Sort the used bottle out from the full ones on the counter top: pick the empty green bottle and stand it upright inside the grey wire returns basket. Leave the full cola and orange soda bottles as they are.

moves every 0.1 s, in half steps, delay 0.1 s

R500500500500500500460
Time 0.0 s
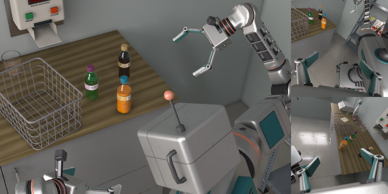C541 R541741584425564487455463581144e639763567 L472749447546558567587486453144e428780358

R491500503500500500460
R477498505500500500460
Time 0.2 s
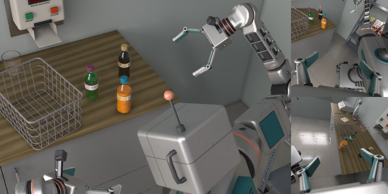C541 R541741584425564487455463581143e639763567 L472749447546558567587486453144e428780358

R450498509500500500460
R422498514500500500460
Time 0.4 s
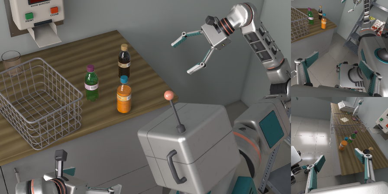C541 R539740584425564487455463581103e638763568 L472749447546558567587486453144e428780358

R402500520500500500467
R395502521e397516569
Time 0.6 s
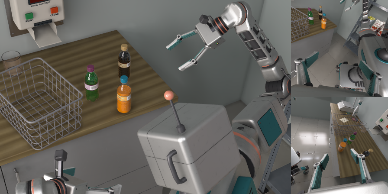C541 R535740585425565487454463581084e634763571 L472749447546558567587486453144e428780358

R395504521e370540578
R394506522497506500500e333560584
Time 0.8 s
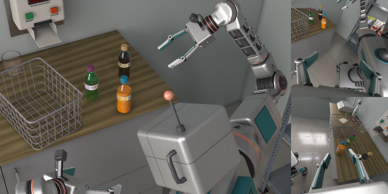C541 R525741587425565487454463581070e626763577 L472749447546558567587486453144e428780358

R386508524494512497500e322556572
R384508524492522491500
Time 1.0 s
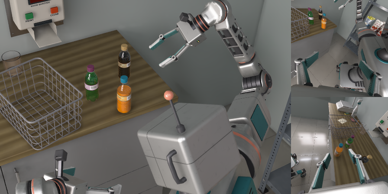C541 R516741589425565487455464581070e614767583 L472749447545558567587486453144e428780358

R387508521489530486500
R394508517485538481500
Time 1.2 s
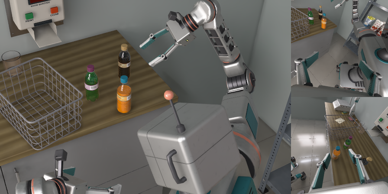C541 R507742591426567490459467585070e600771588 L472749448546558567587486453144e428780358

R405510517483542480500
R412514518483544480500
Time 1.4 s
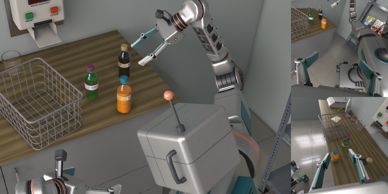C541 R501743592428569493464472589070e589771590 L472749447545558567587486453144e428780358

R418516518485542479500
R421516516485542479500e428456495
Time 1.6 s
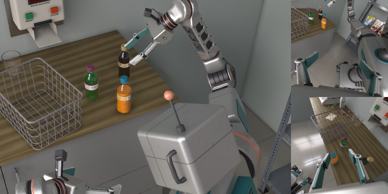C541 R492744594433574499476480595070e581768591 L472749447545558567587486453144e428780358

R421516516483542480500e438448490
R421518516483544480500e442442486
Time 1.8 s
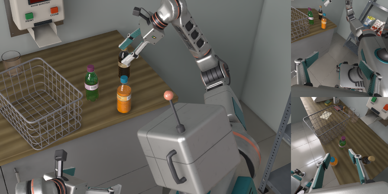C541 R485745595438578502485486598070e574765591 L472749447546558567587486453144e428780358

R418520518483544480500e438442482
R416524517483542480500e432446479
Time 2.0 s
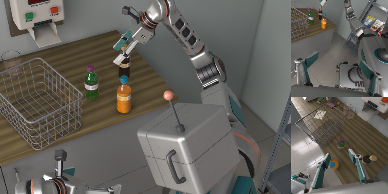C541 R479747596443582505497491600070e569760590 L472749447546558567587486453144e428780358

R412528518485538481500e428444475
R418526518488532484500e435450473
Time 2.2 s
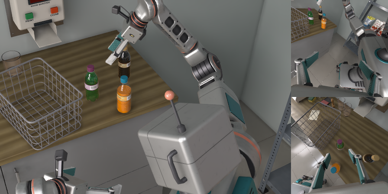C541 R472749597449586507508496600070e564756588 L472749447546558567587486453144e428780358

R433518514493524490500e447460476
R456510509496516496500
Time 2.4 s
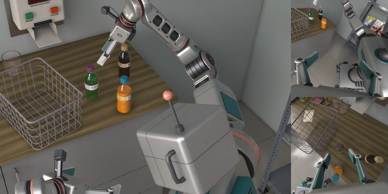C541 R465751599454588508516499599070e558751586 L472749447546558567587486453144e427780358

R474508505
hold
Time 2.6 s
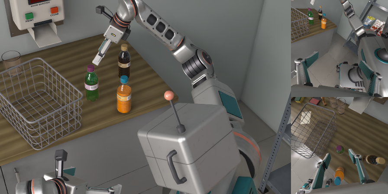C541 R462752600456589510521500598070e555748584 L472749447546558567587486453144e428780358

R496502501500502500500
R500498500
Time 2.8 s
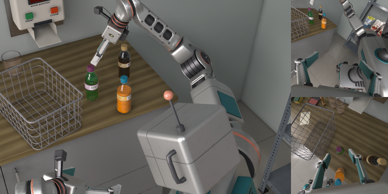C541 R461752600456589510521500598070e553748584 L472749447546558567587486453144e428780358

hold
R499502501
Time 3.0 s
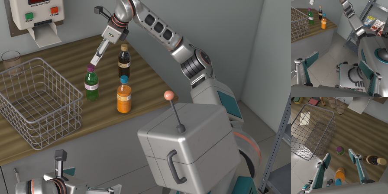C541 R461752600456589510522500598070e553748584 L472749447546558567587486453144e428780358

R496510501
R490520501
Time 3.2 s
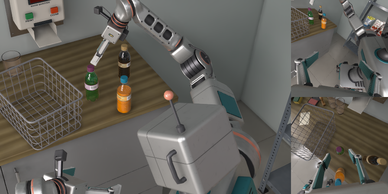C541 R461752600456589510522500598070e553748584 L472749447546558567587486453144e428780358

R480540503
R472556505
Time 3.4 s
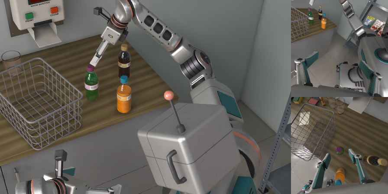C541 R460754600456589510522500598070e553749584 L472749447546558567587486453144e428780358

R467562507
R469558505
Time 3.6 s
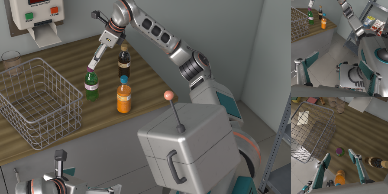C541 R457759601456589510522500598070e552751584 L472749447546558567587486453144e428780358

R476548504
R480536503
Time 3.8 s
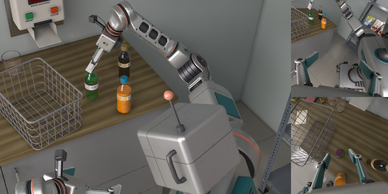C541 R455763601456589510522500598070e551754585 L472749447546558567587486453144e428780358

R489524503
hold
